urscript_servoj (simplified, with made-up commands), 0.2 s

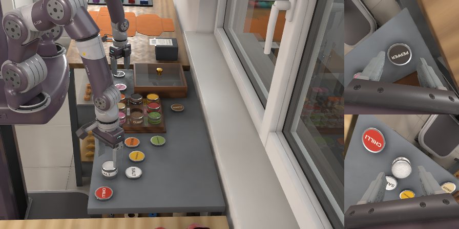R joints 27 10 38 114 2 18 -74, 315 -316 78, 0 1 -100, -70 71 1, 68. L joints 35 27 32 104 0 17 -80, 339 380 35, 0 0 -100, 70 71 0, 70. Torso joints 691. Base. Camera 376 -1296 893, 11 83 -55, 99 -9 6
right: servoj([0.4731, 0.1819, 0.6619, 1.9946, 0.0386, 0.3073, -1.2847])
right: rq_move(69)
left: servoj([0.6056, 0.4701, 0.5587, 1.8219, 0.0063, 0.2883, -1.3926])
left: rq_move(65)
set_torso([0.691])
set_base([0.000, 0.000, 0.0000])

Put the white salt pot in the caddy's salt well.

right: servoj([0.4692, 0.1829, 0.6632, 1.9944, 0.0170, 0.3023, -1.2601])
left: servoj([0.6053, 0.4692, 0.5591, 1.8229, 0.0047, 0.2874, -1.3907])
set_base([0.000, 0.000, 0.0001])
